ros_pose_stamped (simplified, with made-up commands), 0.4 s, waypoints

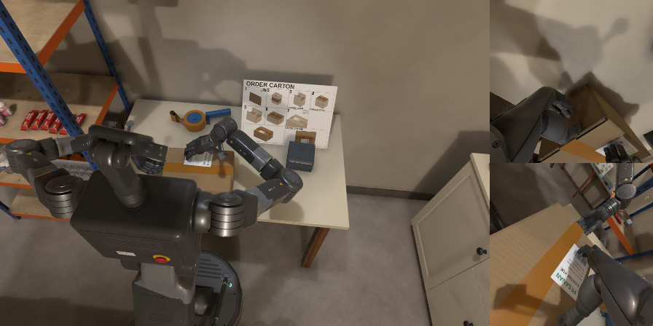R 411 -67 938, 15 -7 -99, -12 99 -9, 96, tips 15 -36 106, 21 130 107, 4 130 108, -13 131 104, -31 125 83. L 387 129 908, -4 -96 -28, 1 -28 96, 20, tips 15 -29 124, 20 -65 125, 4 -65 125, -12 -65 121, -28 -67 109. Base. Camera -364 -320 2047, 57 7 -82, 12 -99 0
right_pose: {position: {x: 0.4111, y: -0.0669, z: 0.9380}, orientation: {x: -0.063, y: 0.994, z: -0.041, w: 0.074}}
right_gripper: {position: 0.0960}
right_thumb: {thumb_x: 0.0150, thumb_y: -0.0364, thumb_z: 0.1059}
right_index: {index_x: 0.0212, index_y: 0.1297, index_z: 0.1071}
right_middle: {middle_x: 0.0037, middle_y: 0.1304, middle_z: 0.1077}
right_ring: {ring_x: -0.0126, ring_y: 0.1309, ring_z: 0.1040}
right_little: {little_x: -0.0308, little_y: 0.1252, little_z: 0.0831}
left_pose: {position: {x: 0.3867, y: 0.1287, z: 0.9081}, orientation: {x: 0.799, y: -0.006, z: -0.018, w: 0.601}}
left_gripper: {position: 0.0204}
left_thumb: {thumb_x: 0.0154, thumb_y: -0.0292, thumb_z: 0.1242}
left_index: {index_x: 0.0204, index_y: -0.0646, index_z: 0.1254}
left_middle: {middle_x: 0.0043, middle_y: -0.0646, middle_z: 0.1252}
left_ring: {ring_x: -0.0124, ring_y: -0.0650, ring_z: 0.1214}
left_little: {little_x: -0.0278, little_y: -0.0670, little_z: 0.1090}
base: {forward: 0.0000, left: 0.0000, turn_left: 0.000}

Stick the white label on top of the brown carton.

right_pose: {position: {x: 0.4114, y: -0.0948, z: 0.9355}, orientation: {x: -0.064, y: 0.994, z: -0.048, w: 0.073}}
right_thumb: {thumb_x: 0.0156, thumb_y: -0.0365, thumb_z: 0.1060}
right_index: {index_x: 0.0213, index_y: 0.1296, index_z: 0.1072}
right_middle: {middle_x: 0.0038, middle_y: 0.1291, middle_z: 0.1088}
right_ring: {ring_x: -0.0126, ring_y: 0.1310, ring_z: 0.1039}
right_little: {little_x: -0.0308, little_y: 0.1253, little_z: 0.0830}
left_pose: {position: {x: 0.3869, y: 0.1292, z: 0.9078}, orientation: {x: 0.799, y: -0.006, z: -0.018, w: 0.601}}
left_gripper: {position: 0.0209}
left_thumb: {thumb_x: 0.0156, thumb_y: -0.0292, thumb_z: 0.1242}
left_index: {index_x: 0.0204, index_y: -0.0647, index_z: 0.1254}
left_middle: {middle_x: 0.0043, middle_y: -0.0645, middle_z: 0.1251}
left_ring: {ring_x: -0.0124, ring_y: -0.0642, ring_z: 0.1215}
left_little: {little_x: -0.0278, little_y: -0.0672, little_z: 0.1090}
base: {forward: 0.0001, left: -0.0001, turn_left: 0.000}
